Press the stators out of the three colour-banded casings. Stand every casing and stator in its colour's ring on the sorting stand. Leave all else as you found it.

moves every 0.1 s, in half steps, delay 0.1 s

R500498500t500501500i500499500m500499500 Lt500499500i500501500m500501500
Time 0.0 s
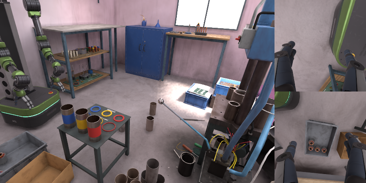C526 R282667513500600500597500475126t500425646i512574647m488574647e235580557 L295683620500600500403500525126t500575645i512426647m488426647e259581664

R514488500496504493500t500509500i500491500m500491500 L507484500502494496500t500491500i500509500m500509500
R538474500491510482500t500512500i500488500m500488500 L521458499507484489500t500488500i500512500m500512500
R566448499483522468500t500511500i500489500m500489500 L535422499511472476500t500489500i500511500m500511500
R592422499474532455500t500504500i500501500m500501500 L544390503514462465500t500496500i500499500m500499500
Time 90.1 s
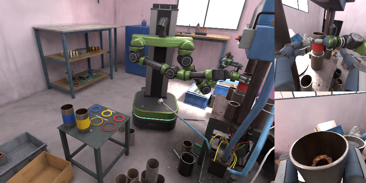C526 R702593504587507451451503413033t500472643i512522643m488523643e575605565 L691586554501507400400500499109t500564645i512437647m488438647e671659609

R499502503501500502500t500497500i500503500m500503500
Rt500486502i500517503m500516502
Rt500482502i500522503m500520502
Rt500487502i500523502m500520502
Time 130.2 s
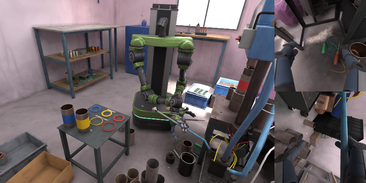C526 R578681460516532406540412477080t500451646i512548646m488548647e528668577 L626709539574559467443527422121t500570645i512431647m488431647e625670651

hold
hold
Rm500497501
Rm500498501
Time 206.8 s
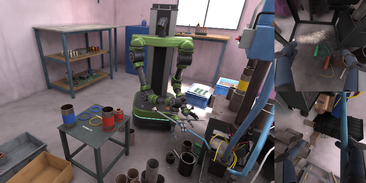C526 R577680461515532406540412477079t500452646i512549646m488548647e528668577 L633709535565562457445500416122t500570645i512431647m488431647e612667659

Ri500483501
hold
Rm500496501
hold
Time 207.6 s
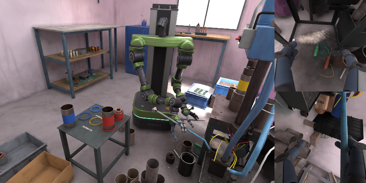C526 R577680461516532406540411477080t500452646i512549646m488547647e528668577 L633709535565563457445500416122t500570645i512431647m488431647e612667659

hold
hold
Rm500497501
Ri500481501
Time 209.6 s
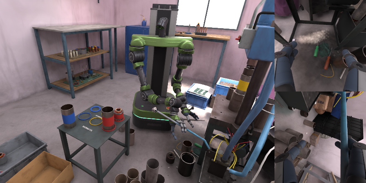C526 R577680461516532406540411477079t500452646i512548646m488548647e527668577 L633709535565563457445500416122t500570645i512431647m488431647e612667659

hold
hold
hold
hold
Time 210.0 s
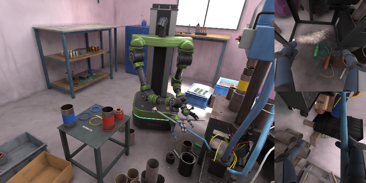C526 R577680461516532406540411477080t500452646i512548646m488548647e527668577 L633709535565563457445500416122t500570645i512431647m488431647e612667659

hold
hold
hold
hold
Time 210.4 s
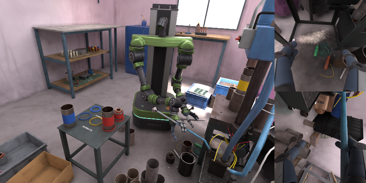C526 R577680461516532406540411477080t500452646i512548646m488548647e527668577 L633709535565563457445500416122t500570645i512431647m488431647e612667659

hold
hold
hold
Rm500496501
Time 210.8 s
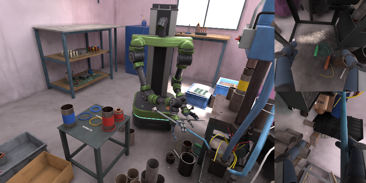C526 R577680461516532406540411477080t500452646i512548646m488548647e527668577 L633709535565563457445500416122t500570645i512431647m488431647e612667659

hold
hold
Rm500496500
Ri500480501
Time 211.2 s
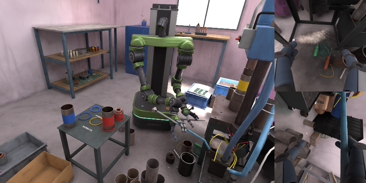C526 R577680461516532406540411477080t500452646i512548646m488549647e527668577 L633709535565563457445500416122t500570645i512431647m488431647e612667659

Rm500495500
hold
hold
Rm500497501
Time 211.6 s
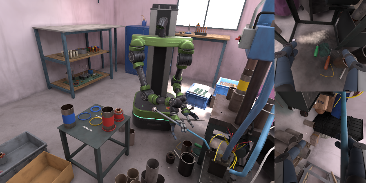C526 R577680461516532406540411477079t500452646i512549646m488547646e527668577 L633709535565563457445500416122t500570645i512431647m488431647e612667659

hold
Ri500479500
hold
hold
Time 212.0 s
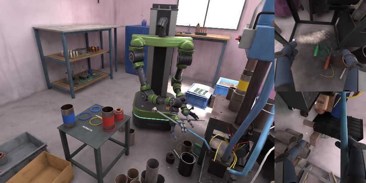C526 R577680461516532406540411477080t500452646i512549646m488548647e527668577 L633709535565563457445500416122t500570645i512431647m488431647e612667659

Ri500479500
hold
Ri500479500
hold
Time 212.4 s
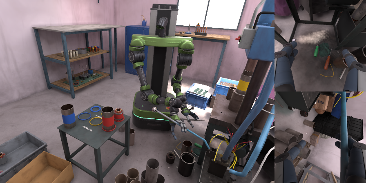C526 R577680461516532406540411477079t500452646i512548646m488548647e527668577 L633709535565563457445500416122t500570645i512431647m488431647e612667659

Rm500497500
Ri500479500
hold
hold
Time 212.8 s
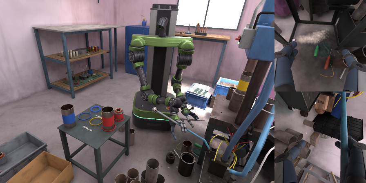C526 R577680461516532406540411477079t500452646i512548646m488548646e527668577 L633709535565563457445500416122t500570645i512431647m488431647e612667659

hold
hold
Rm500498501
hold
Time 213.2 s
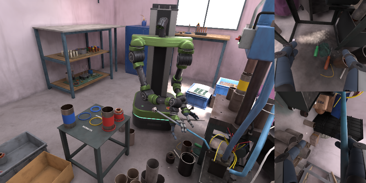C526 R577680461516532406540411477079t500452646i512548646m488547646e527668577 L633709535565563457445500416122t500570645i512431647m488431647e612667659

hold
hold
hold
hold
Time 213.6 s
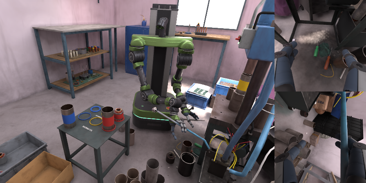C526 R577680461516532406540411477080t500452646i512548646m488549647e527668577 L633709535565563457445500416122t500570645i512431647m488431647e612667659

Rm500496501
hold
hold
hold
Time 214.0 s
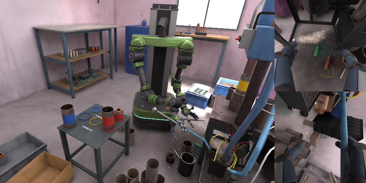C526 R577680461516532406540411477080t500452646i512548646m488549647e527668577 L633709535565563457445500416122t500570645i512431647m488431647e612667659

hold
hold
hold
Rm500496500
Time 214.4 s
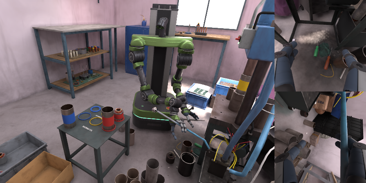C526 R577680461516532406540411477080t500452646i512548646m488549647e527668577 L633709535565563457445500416122t500570645i512431647m488431647e612667659

hold
hold
Rm500496500
hold
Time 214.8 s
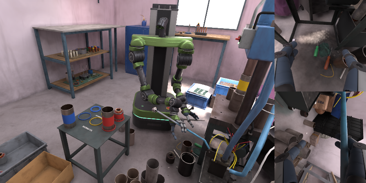C526 R577680461516532406540411477079t500452646i512548646m488547647e527668577 L633709535565563457445500416122t500570645i512431647m488431647e612667659

hold
hold
Rm500498501
hold
